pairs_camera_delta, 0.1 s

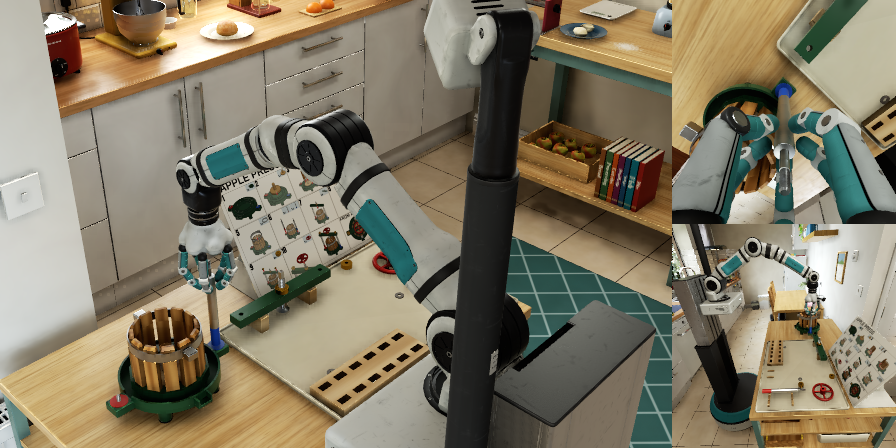R -257 116 1801, 1 85 52, 55 43 -72, 27, tips 0 -22 147, 20 -7 146, 12 17 146, -12 17 146, -20 -7 147. Base. Camera 1251, 0 -85 -52

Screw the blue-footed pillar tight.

position x=+1 y=+0 z=+0 rotation rx=+0.0 ry=+0.5 rz=+0.2 grip=-3 thumb thumb_x=+0 thumb_y=+2 thumb_z=+0 index index_x=-1 index_y=+1 index_z=+0 middle middle_x=-1 middle_y=-2 middle_z=+0 ring ring_x=+0 ring_y=-1 ring_z=+0 little little_x=+2 little_y=+1 little_z=+0 | base forward=+0 left=+0 turn_left=+0.0
